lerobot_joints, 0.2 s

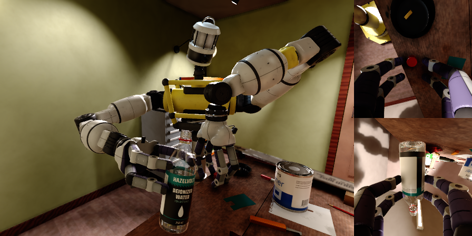R joints 74 34 -79 94 -44 2 17, 891 62 166, 50 87 2, -84 49 -24, 64, tips 30 -45 234, 29 45 234, -29 46 234, -29 -45 234. L joints 128 23 -127 107 -60 64 109, 619 148 25, 0 0 -100, 73 68 0, 53, tips 29 40 235, 29 -39 235, -29 -39 234, -29 43 235. Torso joints 554. Camera 1294 170 396, -95 -25 -19, -26 97 0
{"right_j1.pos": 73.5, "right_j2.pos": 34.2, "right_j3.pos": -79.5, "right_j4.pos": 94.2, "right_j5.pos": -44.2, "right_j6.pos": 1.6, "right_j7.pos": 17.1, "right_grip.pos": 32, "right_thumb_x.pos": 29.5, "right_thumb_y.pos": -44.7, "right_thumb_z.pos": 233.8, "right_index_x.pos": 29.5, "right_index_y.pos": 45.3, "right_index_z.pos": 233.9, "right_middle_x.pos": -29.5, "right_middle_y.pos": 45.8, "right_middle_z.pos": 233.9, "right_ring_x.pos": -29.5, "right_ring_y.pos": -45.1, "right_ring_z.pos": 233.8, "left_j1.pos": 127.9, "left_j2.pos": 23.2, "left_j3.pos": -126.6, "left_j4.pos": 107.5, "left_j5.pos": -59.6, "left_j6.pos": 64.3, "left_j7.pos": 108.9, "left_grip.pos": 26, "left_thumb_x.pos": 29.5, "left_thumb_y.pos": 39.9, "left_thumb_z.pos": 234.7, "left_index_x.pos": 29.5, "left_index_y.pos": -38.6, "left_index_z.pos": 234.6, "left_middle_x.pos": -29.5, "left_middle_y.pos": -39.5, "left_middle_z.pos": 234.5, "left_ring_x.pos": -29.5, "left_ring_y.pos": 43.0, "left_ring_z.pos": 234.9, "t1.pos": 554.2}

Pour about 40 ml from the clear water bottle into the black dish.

{"right_j1.pos": 73.4, "right_j2.pos": 34.2, "right_j3.pos": -79.3, "right_j4.pos": 94.3, "right_j5.pos": -44.3, "right_j6.pos": 1.6, "right_j7.pos": 17.0, "right_grip.pos": 25, "right_thumb_x.pos": 29.5, "right_thumb_y.pos": -27.2, "right_thumb_z.pos": 228.4, "right_index_x.pos": 29.5, "right_index_y.pos": 19.1, "right_index_z.pos": 226.5, "right_middle_x.pos": -29.5, "right_middle_y.pos": 18.8, "right_middle_z.pos": 226.6, "right_ring_x.pos": -29.5, "right_ring_y.pos": -19.7, "right_ring_z.pos": 226.6, "left_j1.pos": 127.9, "left_j2.pos": 23.1, "left_j3.pos": -126.7, "left_j4.pos": 107.6, "left_j5.pos": -59.7, "left_j6.pos": 64.2, "left_j7.pos": 109.1, "left_grip.pos": 26, "left_thumb_x.pos": 29.4, "left_thumb_y.pos": 39.6, "left_thumb_z.pos": 235.0, "left_index_x.pos": 29.5, "left_index_y.pos": -38.8, "left_index_z.pos": 234.5, "left_middle_x.pos": -29.5, "left_middle_y.pos": -39.9, "left_middle_z.pos": 234.2, "left_ring_x.pos": -29.5, "left_ring_y.pos": 39.5, "left_ring_z.pos": 234.5, "t1.pos": 554.2}
